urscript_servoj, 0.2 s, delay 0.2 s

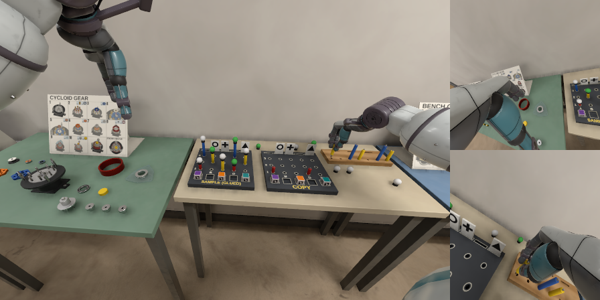R joints -23 73 58 97 61 -59 32, 556 -823 914, 5 -3 -100, 82 -56 6, 1, tips 22 49 153, 34 70 155, 9 70 154. L joints 118 19 -54 105 55 -115 65, 716 -42 1208, 0 0 -100, -100 0 0, 119, tips 22 14 152, 30 -130 154, 6 -130 154. Torso joints 383. Base. Camera 229 -45 1352, 71 -42 -56, -50 -86 0
servoj([-0.3934, 1.2770, 1.0068, 1.6925, 1.0582, -1.0230, 0.5610]) # right
rq_move(253) # right
set_thumb([0.022, 0.049, 0.153]) # right
set_index([0.034, 0.070, 0.155]) # right
set_middle([0.009, 0.070, 0.154]) # right
servoj([2.0540, 0.3305, -0.9469, 1.8254, 0.9590, -2.0077, 1.1402]) # left
rq_move(0) # left
set_thumb([0.022, 0.014, 0.152]) # left
set_index([0.030, -0.130, 0.154]) # left
set_middle([0.006, -0.130, 0.154]) # left
set_torso([0.383])
set_base([0.000, 0.000, 0.0000])

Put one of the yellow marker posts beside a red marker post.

servoj([-0.4072, 1.3254, 1.0060, 1.8453, 0.9870, -1.1079, 0.7588]) # right
rq_move(255) # right
set_thumb([0.022, 0.059, 0.150]) # right
set_index([0.033, 0.065, 0.153]) # right
set_middle([0.009, 0.066, 0.152]) # right
servoj([2.0553, 0.3299, -0.9467, 1.8250, 0.9591, -2.0084, 1.1402]) # left
set_base([0.000, 0.000, 0.0006])
